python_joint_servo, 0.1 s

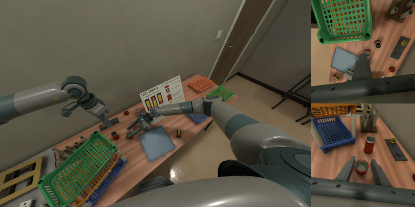R joints 56 28 -95 90 -71 29 -62, 513 79 67, -9 81 -58, 99 10 -1, 51. L joints 80 44 -84 123 -90 86 -147, 474 158 270, -9 -14 -99, 71 69 -16, 0. Torso joints 834. Base. Camera 132 -19 776, 64 -17 -75, -25 -97 0
right.servo_j([0.981, 0.488, -1.661, 1.574, -1.242, 0.501, -1.088])
right.gripper.move(0.051)
left.servo_j([1.388, 0.776, -1.463, 2.155, -1.577, 1.504, -2.572])
left.gripper.move(0.000)
torso.move(0.834)
base.move(0.000, 0.000, 0.000)

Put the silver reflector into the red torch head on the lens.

right.servo_j([1.166, 0.476, -1.844, 1.643, -1.417, 0.410, -0.597])
right.gripper.move(0.039)
left.servo_j([1.388, 0.777, -1.463, 2.155, -1.577, 1.504, -2.573])
